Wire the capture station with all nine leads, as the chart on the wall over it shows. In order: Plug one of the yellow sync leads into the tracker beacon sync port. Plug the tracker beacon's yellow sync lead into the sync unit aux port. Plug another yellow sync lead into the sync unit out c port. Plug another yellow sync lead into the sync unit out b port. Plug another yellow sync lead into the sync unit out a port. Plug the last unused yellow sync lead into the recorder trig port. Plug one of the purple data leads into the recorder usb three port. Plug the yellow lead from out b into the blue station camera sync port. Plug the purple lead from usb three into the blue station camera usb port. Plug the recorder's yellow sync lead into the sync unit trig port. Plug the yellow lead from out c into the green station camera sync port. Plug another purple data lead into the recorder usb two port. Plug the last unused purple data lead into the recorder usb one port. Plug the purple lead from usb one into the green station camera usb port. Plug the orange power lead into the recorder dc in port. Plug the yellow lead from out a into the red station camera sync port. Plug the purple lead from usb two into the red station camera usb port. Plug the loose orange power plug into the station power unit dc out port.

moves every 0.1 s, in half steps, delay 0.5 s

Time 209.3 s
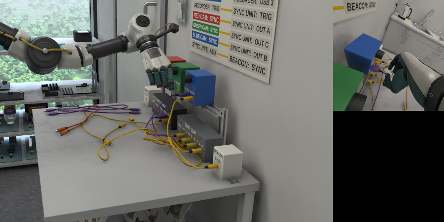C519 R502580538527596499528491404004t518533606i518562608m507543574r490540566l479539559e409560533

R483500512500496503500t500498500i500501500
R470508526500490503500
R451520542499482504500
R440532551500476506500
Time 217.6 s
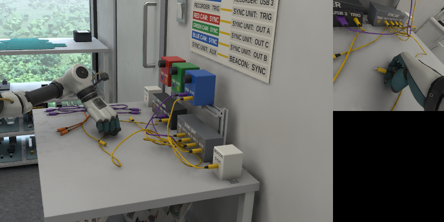C519 R456628556509599511579500438000t517538606i520553608m507545563r490543556l478542551e373589511

Rm500500502r500500502l500500501
Rm500500501r500500502
R499494501r500500502
R499490501
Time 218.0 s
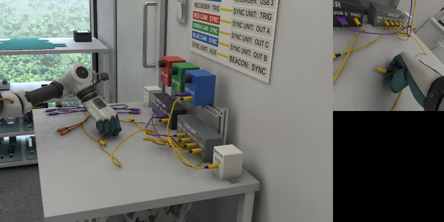C519 R456628556509599512579500438004t518533606i518561608m507544570r490541562l479539558e373589511

R499482501r500499501
R499476499r500499501
R500470500
R500464500
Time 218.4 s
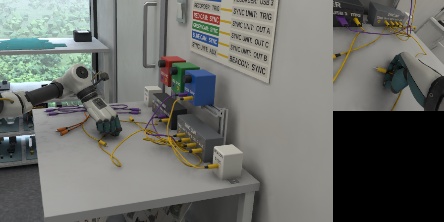C519 R456628556509599512579500438006t518531607i518563608m506543574r490541564l478539559e373589511

R499464501
R497468500
R497476500
R499486501
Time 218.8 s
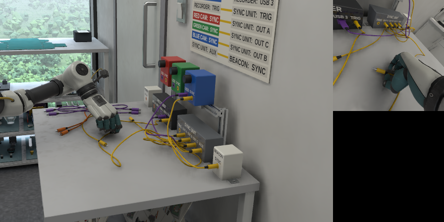C519 R456625556509599512579500438007t518531607i518563608m506543574r490540565l478539559e373589511

hold
hold
hold
R499494501
